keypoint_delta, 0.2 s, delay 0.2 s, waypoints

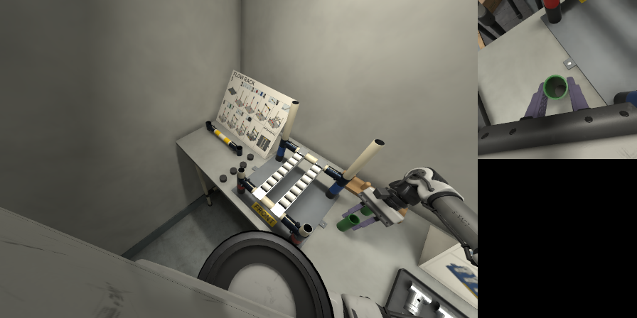R 383 554 184, -58 79 -21, -35 0 94, 34. Base. Camera 620, 0 77 64, 100 0 0

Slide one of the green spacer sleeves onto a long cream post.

R500459501496500511504500491 B500500500
